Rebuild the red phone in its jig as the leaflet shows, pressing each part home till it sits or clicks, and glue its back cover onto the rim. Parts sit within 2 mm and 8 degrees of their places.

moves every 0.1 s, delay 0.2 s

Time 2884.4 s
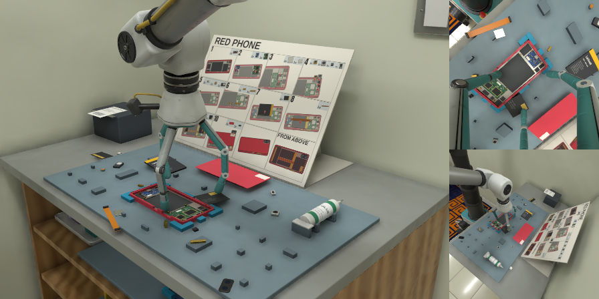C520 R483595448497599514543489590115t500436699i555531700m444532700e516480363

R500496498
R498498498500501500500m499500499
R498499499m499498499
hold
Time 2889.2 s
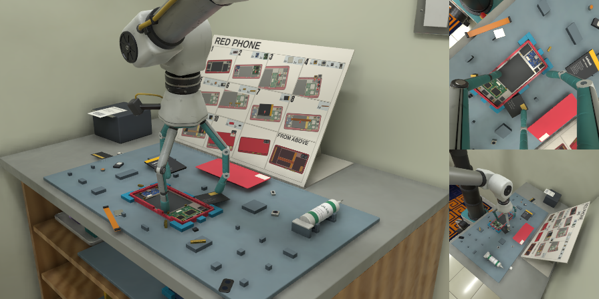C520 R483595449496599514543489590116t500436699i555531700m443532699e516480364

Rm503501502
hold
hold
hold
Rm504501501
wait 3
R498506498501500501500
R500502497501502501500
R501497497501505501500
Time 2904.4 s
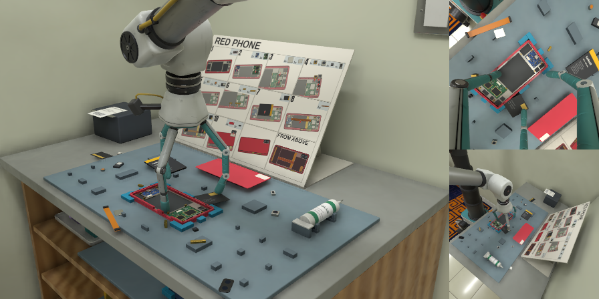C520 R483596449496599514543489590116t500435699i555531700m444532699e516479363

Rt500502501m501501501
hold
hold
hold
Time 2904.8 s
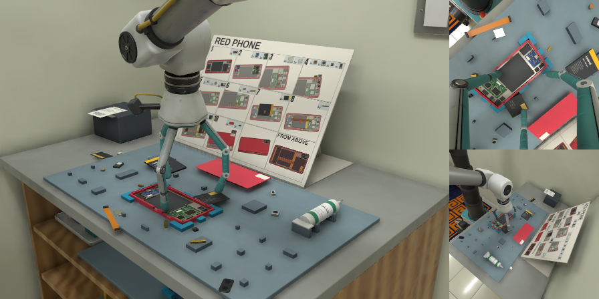C520 R483595449497599514543489590116t500435700i555531700m444531699e516480364

Rt500502500
Rt500503500m501501502
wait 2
Rt500503500
R499506499
R500502498501502501500
R501497497501505501500m500501501
R501496497501505501500
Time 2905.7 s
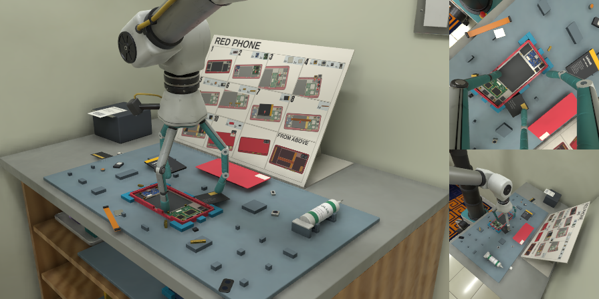C520 R483595449497599514543489590115t500436699i555531700m445532700e516480363

R499496498
Rt500498500m499500499
Rm500499499
Rm500499499
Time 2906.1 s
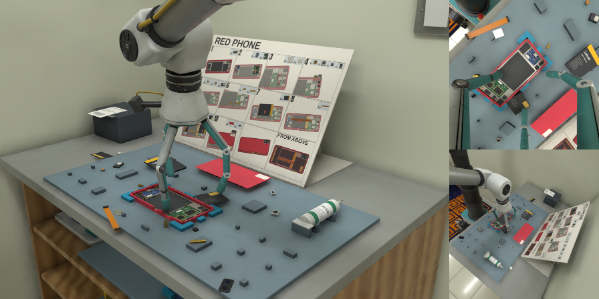C520 R484594448497599515547489587114t500438700i555531700m445533701e516479361

hold
R499503499
R499507499
R498510500500498500500
R496509501500495500500
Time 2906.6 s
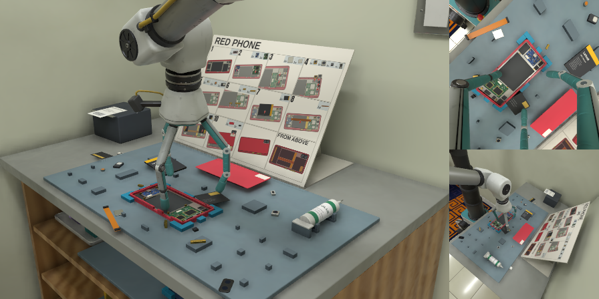C520 R484594448496599515547489587114t500436700i555531700m445532700e516479361

R496507501500494500500
hold
R498506500
Re500500503
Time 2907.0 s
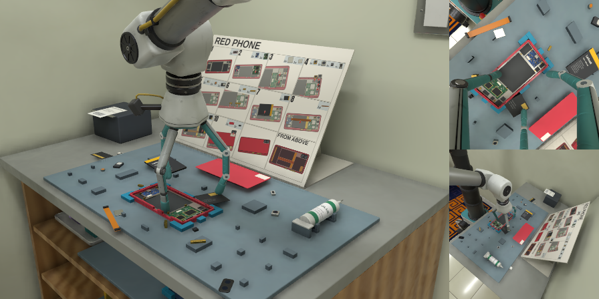C520 R483596448495599514543490590115t500436699i555531700m444532699e516480363

R498506499501500500500
Rm501501501
R498506499
hold
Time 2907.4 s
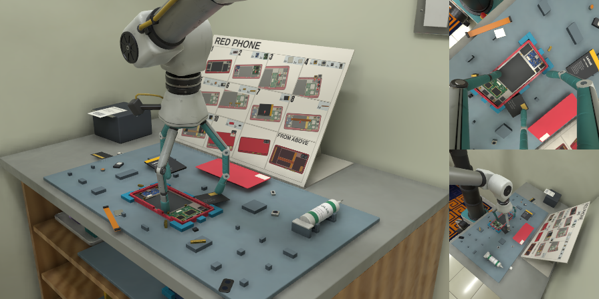C520 R483596449496599514543489590116t500435699i555531700m444531699e516479364

Rt500501501m502501501
hold
Rm502502501
hold
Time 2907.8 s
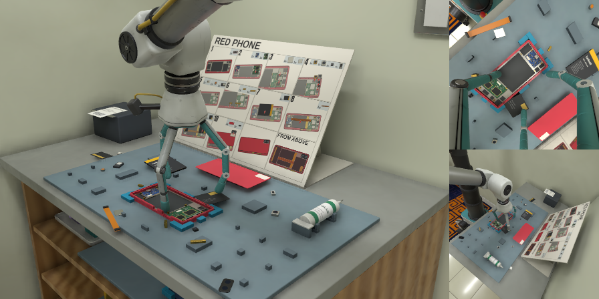C520 R483595449496599514543489590116t500435700i555531700m444531699e516479364

hold
Rm502502502
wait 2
Rt500502500
hold
R499504499501501502500
R500499498501504502500
R501496498501505502500m502502501
R500496498501504501500
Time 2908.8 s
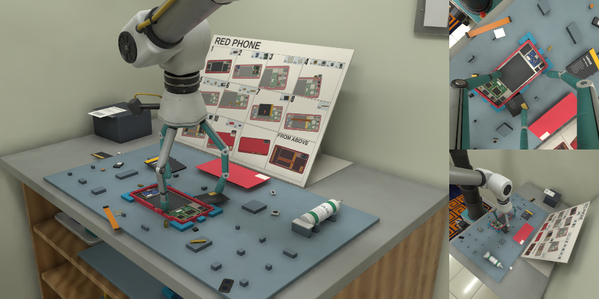C520 R483595448497599514544489589115t500436699i555531700m445532700e516479364

Rt500499500m499501500
Rm498499499
hold
Rm499498499
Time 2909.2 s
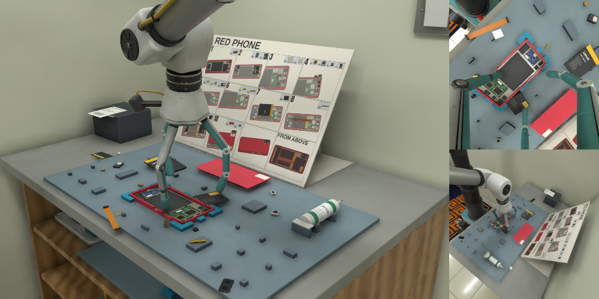C520 R484594448496599515548489587114t500437700i555531700m446534701e516479362

hold
R498505499
R498509499500499499500
R497510500500497499500
R496508501500494500500
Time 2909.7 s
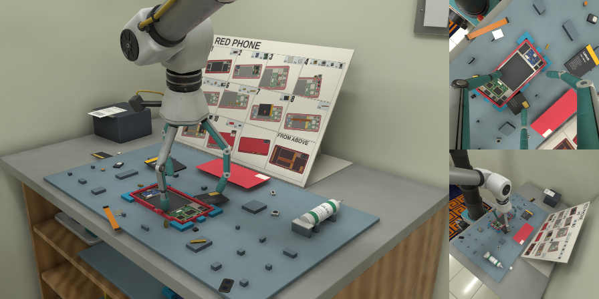C520 R484595448496599515548489587114t500436700i555531700m445532700e516479362

Rm500501500
hold
R498506500
hold
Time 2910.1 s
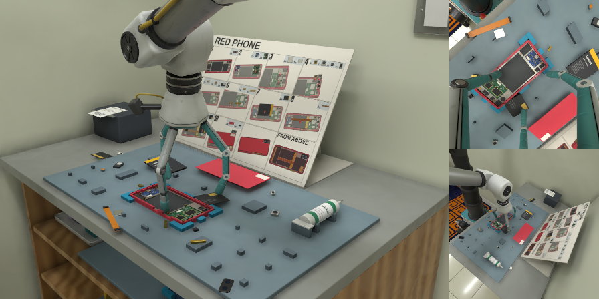C520 R483596448495599514543490590115t500436699i555531700m443531699e516479363

R498506499501499500500m502501501
R498506499
Rm502502501
hold
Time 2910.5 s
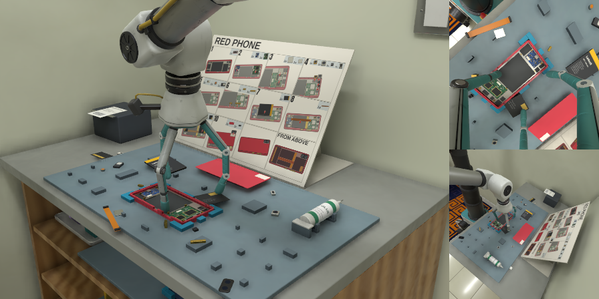C520 R483596448496599514543489590116t500436699i555531700m443531699e516479364

Rm503502501
hold
Rm503503501
hold
Rm504503502
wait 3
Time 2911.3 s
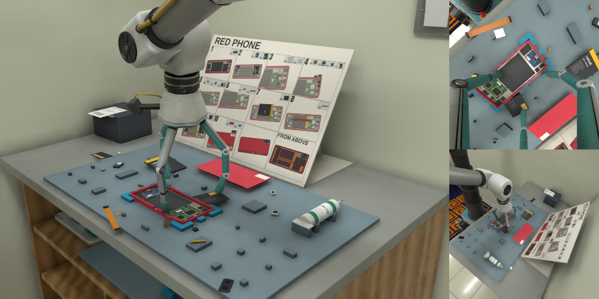C520 R483595448497599514543489590115t500436699i555531700m444531699e516479364

hold
R499506499t500500501m504504501
R500502498501502501500
R501497498501505501500m505504501
R501496498
Rm501501500
Rt500500499m498498499
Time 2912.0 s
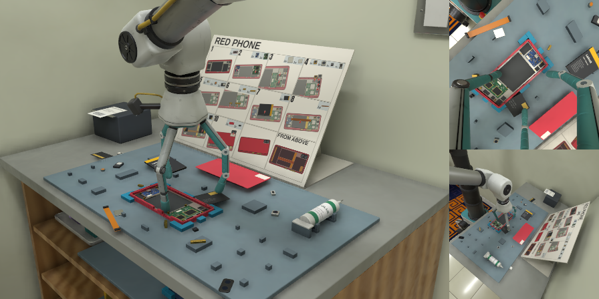C520 R484595448497599514545489588114t500436700i555531700m447534700e516479363

Rm496497499
hold
hold
R497505499
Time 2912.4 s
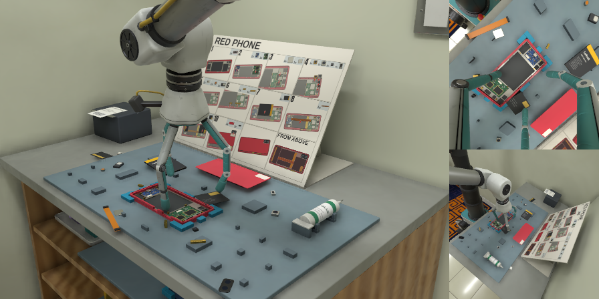C520 R484594448496599515547489587114t500436699i555531700m446533700e516479361

R497509499
R496510500500497500500
R496508501500495500500
R496506501500495501500
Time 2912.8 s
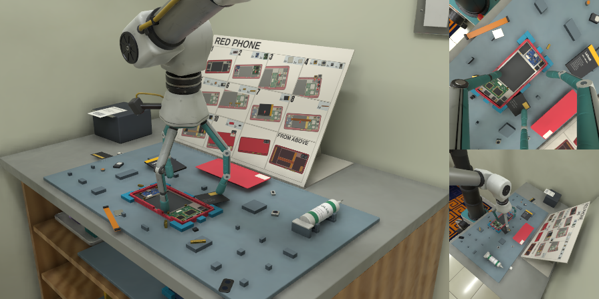C520 R484595448496599515547489587115t500436699i555531700m445532699e516480362

hold
R498506500t500501501
R498506499501499500500m503501501
hold
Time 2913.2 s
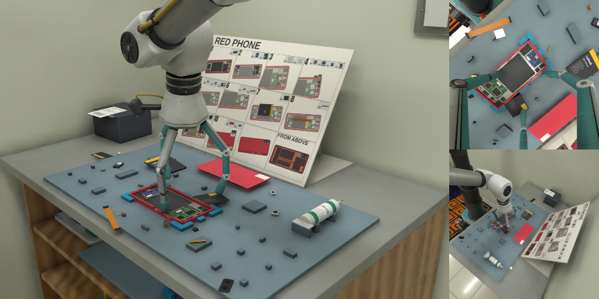C520 R483596448495599514543490590116t500435699i555531700m443531699e516480363

hold
Rm504502501
hold
Rt500502501m505502501
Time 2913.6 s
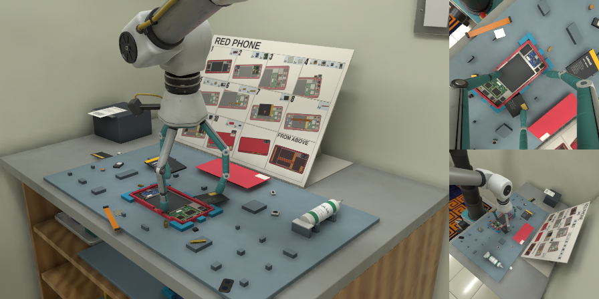C520 R483595448496599514543489590117t500435699i555531700m442531699e516480363

hold
hold
Rt500502500m505502502
Rt500502500m506502502
hold
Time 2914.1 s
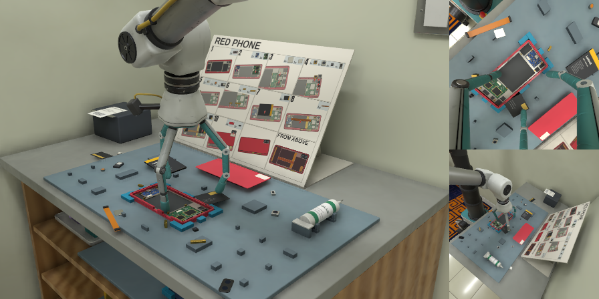C520 R483595448497599514543489590116t500435700i555531700m443531699e516480363

Rt500502500
Rm506503501
hold
R498506500
R499501499501502502500
R500496498501504502500e501496497
R500495498501505502500m505502501e501495497
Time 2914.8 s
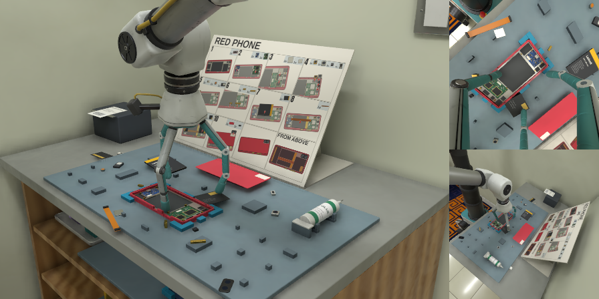C520 R483595448497599514543489589115t500436699i555531700m444532699e516480363

Rm502500501
R498498498500501500500t500499500m497498500
R498500499m495497499
hold
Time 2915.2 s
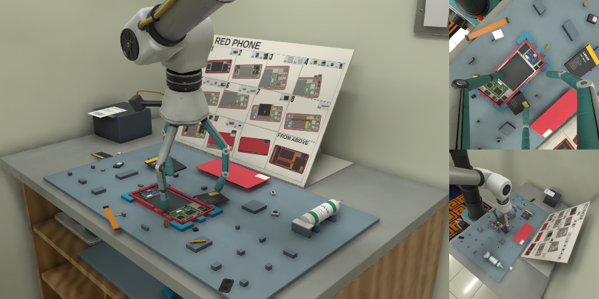C520 R484594448496599515548489587112t500437700i555531700m449535701e516479362

Rt500499500
R499503500
R499508500501500499500
R498510500501498499500
R496509500500495500500
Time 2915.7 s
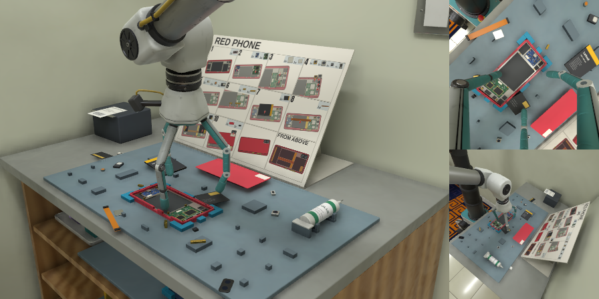C520 R484594448496599515548489587115t500436700i555531700m445532700e516479362

R496507501500494500500
hold
hold
R498506499501499500500m501501500
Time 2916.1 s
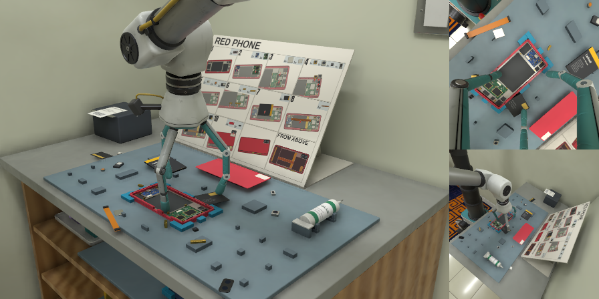C520 R483596448496599514544489589115t500436699i555531700m444532699e516479363

Rm502501500
hold
hold
Rm503501501
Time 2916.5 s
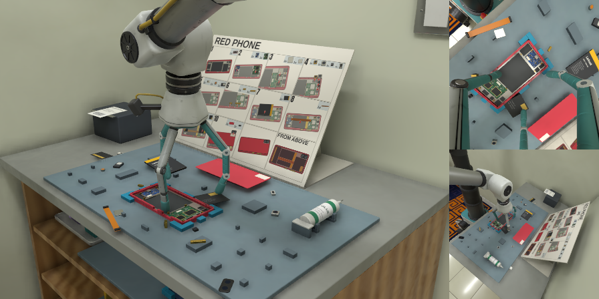C520 R483596449495599514543490590116t500436699i555531700m443532699e516479364

hold
Rm503502502
hold
hold
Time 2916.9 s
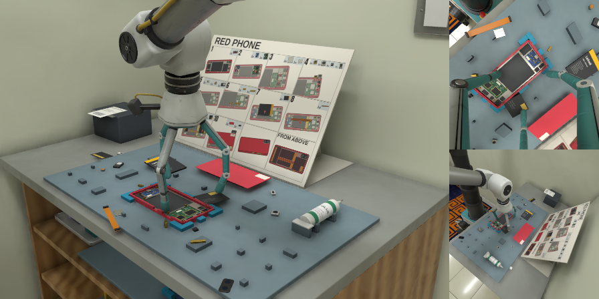C520 R483595449496599514543489590116t500436699i555531700m443531698e516479364

Rt500501501m504502502
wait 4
Rm504503501
R499505498501501502500
R500499498501504502500t500501500
R501496498501505502500
R500496498m502501500
hold
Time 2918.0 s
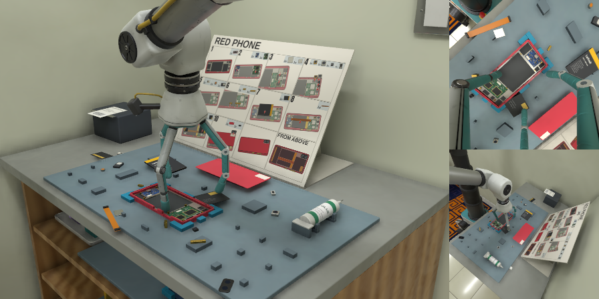C520 R483595448497599514545489589114t500436700i555531700m446533700e516479363

R498499499500500500500t500499500m498498499
Rm497498499
hold
R498501500
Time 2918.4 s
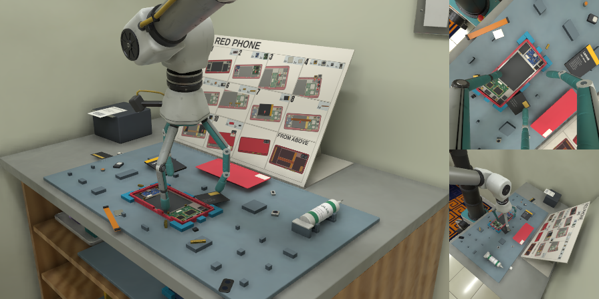C520 R484594448496599515547489587113t500437700i555531700m447533700e516479361

R498505499500500499500
R497509499
R496510500500497499500
R496508501500494500500
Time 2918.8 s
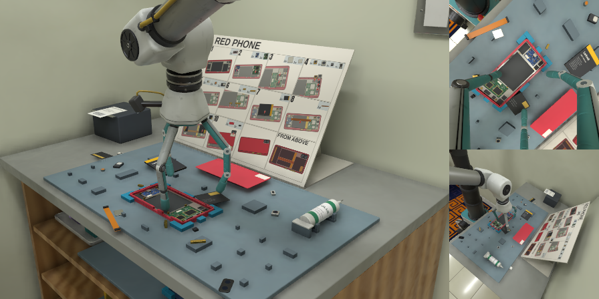C520 R484595448496599515547489587115t500436700i555531700m445532699e516479362

hold
hold
hold
hold
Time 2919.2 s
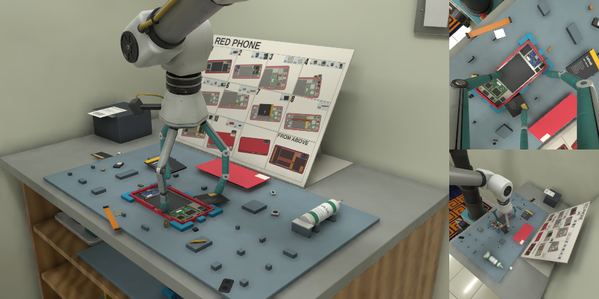C520 R483596448495599513543490590115t500436699i555531700m444532699e516479363

hold
R498506499
Rt500501500
Rm500501501
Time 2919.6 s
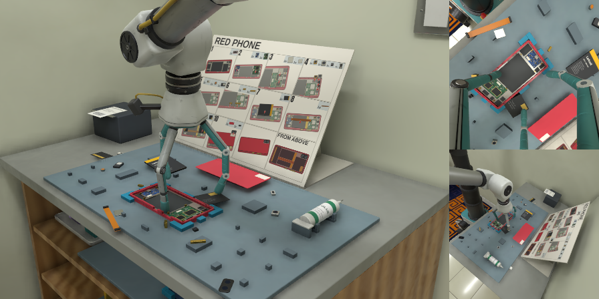C520 R483596449496599513543490590115t500435699i555531700m444532699e516479364

hold
hold
Rm501501502
hold
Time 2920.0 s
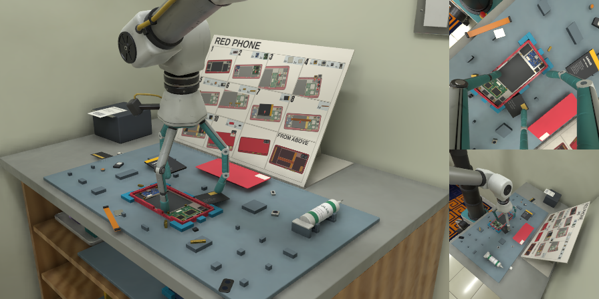C520 R483595449497599514543489590116t500435699i555531700m444532699e516480364

Rt500502501
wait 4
R499506499
R500502498501502502500t500503500
R501497497501505502500m500502501
R501496497
R500496498501503501500
Rt500498500m499499500
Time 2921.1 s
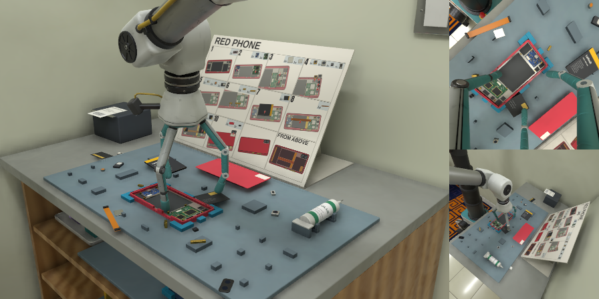C520 R483595448496599514545489589113t500437700i555531700m446533700e516480363

Rm500499499
Rm500499499
hold
R498503500e500499506
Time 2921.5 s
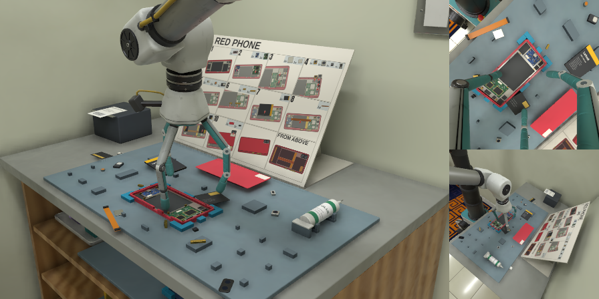C520 R484594448496599515547489587115t500436700i555531700m445532700e516479361

R498508499500500499500e499502507
R497510500500499499500
R496509500500496499500
R496507501500494500500
hold
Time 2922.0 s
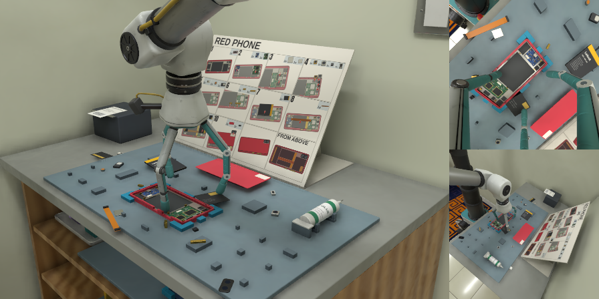C520 R484595448496599515547489588115t500436699i555531700m445532700e516479362

hold
hold
hold
hold
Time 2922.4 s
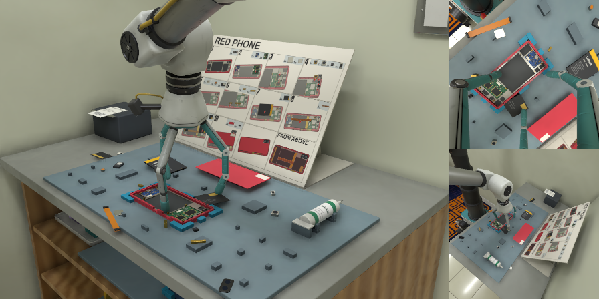C520 R483596449495599513543490590115t500436699i555531700m444532699e516479364

hold
hold
hold
Rm501501501
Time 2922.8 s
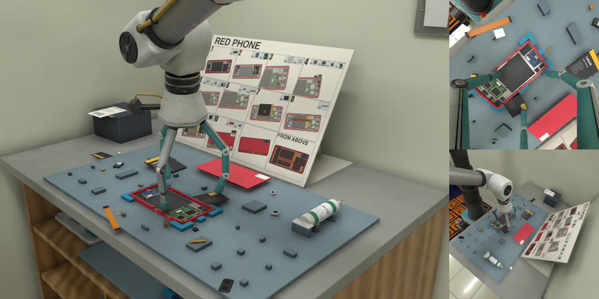C520 R483596449496599514543489590115t500435699i555531700m444532699e516479364

Rt500501501
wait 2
Rm502501502
hold
Rm502502502
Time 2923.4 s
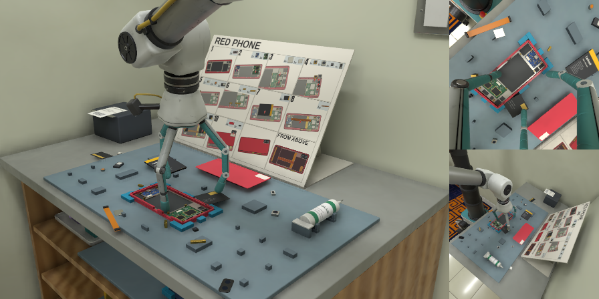C520 R483595449497599514543489590115t500435700i555531700m444532699e516479364

hold
Rt500502500
R499505498501501502500
R501499497501504502500
R501496497501505501500
Rm500501500
Rt500499500m499500499
